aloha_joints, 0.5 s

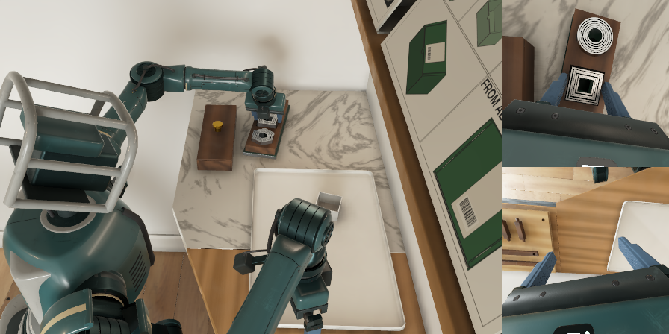R joints 144 57 -108 99 -57 113 -136, 370 -300 247, 0 0 -100, 0 100 0, 110. L joints 113 55 -117 74 75 -80 -99, 574 502 50, 23 43 -87, 89 -46 1, 61. Torso joints 267. Base. Camera 162 -763 986, 21 73 -65, 96 -27 0
[1.964, 0.960, -2.037, 1.288, 1.316, -1.400, -1.722, 0.56, 2.512, 0.994, -1.882, 1.727, -0.986, 1.971, -2.368, 1.00, 0.267, 0.000, 0.000, 0.000]

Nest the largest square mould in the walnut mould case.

[2.015, 0.845, -2.012, 1.331, 1.363, -1.504, -1.620, 0.65, 2.513, 0.993, -1.882, 1.725, -0.986, 1.973, -2.368, 1.00, 0.266, 0.000, 0.000, 0.000]
